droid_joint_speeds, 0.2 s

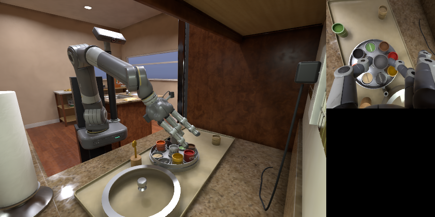R joints 32 21 45 97 2 62 -13, 629 184 121, 18 53 -83, 98 -12 13, 39, tips 0 -33 175, 30 107 171, 0 30 178, -30 94 176. Torso joints 634. Camera 1065 -210 371, -77 59 -24, 61 79 -1

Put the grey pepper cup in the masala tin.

[0.30, 0.26, 0.01, -0.26, -0.29, 0.51, -0.68, 0.84, 0.000, 0.000, 0.000, 0.000, 0.000, 0.000, 0.000, 0.000, 0.000, 0.000, 0.000, 0.000, 0.002]
